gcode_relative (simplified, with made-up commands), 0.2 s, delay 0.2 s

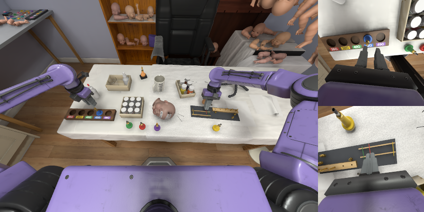R 479 -310 60, -38 3 -92, 9 100 -1, 0. L 452 383 150, 0 0 -100, -32 -95 0, 23. Base. Head 0 58. Camera 119 1 652, 53 0 -85, 0 -100 0

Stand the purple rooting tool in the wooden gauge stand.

T1 G91 G1 X-17.8 Y21.0 Z12.5 A0.7 B-5.9 C17.7 S0.3
T2 G91 G1 X-13.5 Y-55.7 Z-1.9 A0.2 B0.4 C15.7 S22.8
